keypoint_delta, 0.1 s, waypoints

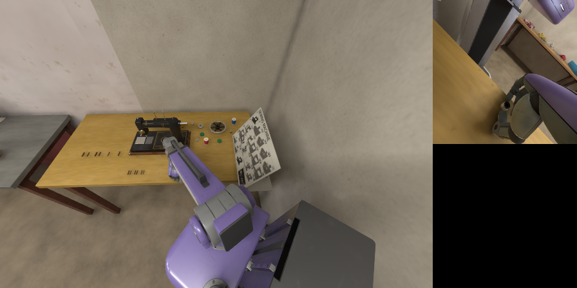R -214 873 422, 0 100 0, 20 0 -98, 8, tips 17 29 104, 18 66 105, 6 36 87, -9 32 78, -18 32 70. Base. Head -55 52. Camera 1670, 0 79 62, 100 0 0

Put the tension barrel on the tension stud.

R500501501501501491498501504t500504500i500496500m500500500r500500499l500501499 B500500500 E502500
